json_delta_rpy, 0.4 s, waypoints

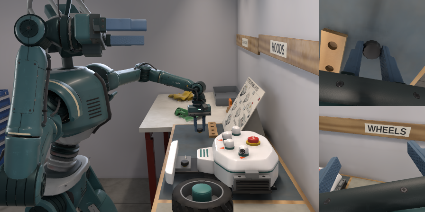R 374 -398 545, 97 22 -7, 23 -94 25, 110. L 475 440 54, -1 0 -100, -99 -11 1, 28. Base. Camera 499 -1030 550, -14 96 -24, 99 13 -7

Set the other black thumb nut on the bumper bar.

{"right": {"position": {"x": 0.0, "y": -0.1, "z": 0.0}}, "left": {"position": {"x": -19.4, "y": -94.0, "z": 17.8}, "rotation": {"roll": -0.1, "pitch": 0.4, "yaw": 25.7}, "grip": 0.00}, "base": {"forward": 0.1, "left": -0.2, "turn_left": 0.0}}
